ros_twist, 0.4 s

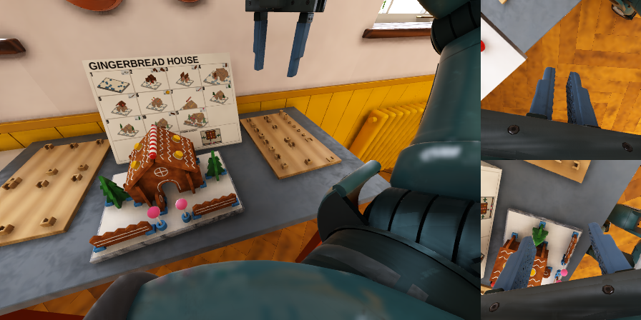R 351 -279 291, 0 0 -100, -94 -34 -1, 60. L 348 390 291, 0 1 -100, -94 -35 0, 15. Base. Head -32 43. Camera 100 -44 364, 62 -39 -68, -53 -85 0

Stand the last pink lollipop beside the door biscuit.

finished: true
